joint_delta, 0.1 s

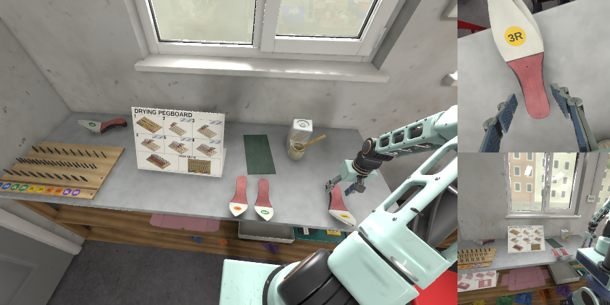R joints 51 50 21 103 -30 30 -10, 447 -283 48, 5 -1 -100, 1 100 -1, 72. Torso joints 404. Base. Head 6 49. Camera -2 143 758, 66 7 -75, 10 -99 0

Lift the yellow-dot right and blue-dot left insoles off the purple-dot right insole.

R491518487497494483506500 E499500
